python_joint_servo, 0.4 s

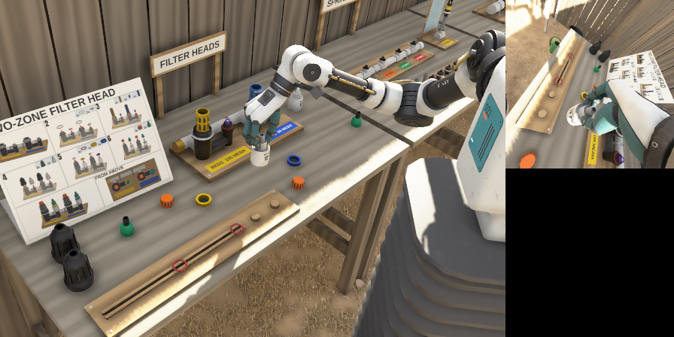R joints 8 41 109 60 -79 -25, 451 -333 189, 0 0 -100, 77 64 0, 20, tips 15 28 124, 24 63 125, 7 64 125, -10 43 56, -22 42 51. Torso joints 460. Base. Camera 416 720 987, 4 -76 -65, -99 -10 6
arm.servo_j([0.139, 0.707, 1.905, 1.039, -1.375, -0.436])
arm.gripper.move(0.020)
arm.move_thumb(0.015, 0.028, 0.124)
arm.move_index(0.024, 0.063, 0.125)
arm.move_middle(0.007, 0.064, 0.125)
arm.move_ring(-0.010, 0.043, 0.056)
arm.move_little(-0.022, 0.042, 0.051)
torso.move(0.460)
base.move(0.000, 0.000, 0.000)

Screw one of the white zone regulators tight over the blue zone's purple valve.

arm.servo_j([0.144, 0.705, 1.898, 1.040, -1.378, -0.441])
arm.gripper.move(0.006)
arm.move_thumb(0.018, 0.054, 0.115)
arm.move_index(0.022, 0.051, 0.121)
arm.move_middle(0.006, 0.051, 0.120)
arm.move_little(-0.021, 0.041, 0.052)
base.move(0.010, -0.003, -0.023)
